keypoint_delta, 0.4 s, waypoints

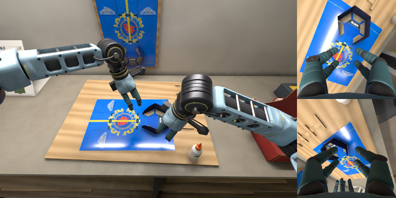R 69 421 261, -15 96 24, -57 11 -82, 40, tips 19 -28 131, 19 28 131, -19 28 131, -19 -28 131. L -66 418 376, 21 98 -2, 46 -12 -88, 40, tips 19 28 131, 19 -28 131, -19 -28 131, -19 28 131. Base. Head 0 47. Camera 579, 0 73 68, 100 0 0

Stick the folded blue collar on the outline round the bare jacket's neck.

R501500500503499502498500495t500500500i500500500m500500500r500500500 L498501500504497494500500502t500500500i500500500m500499500r500500500 B500500500
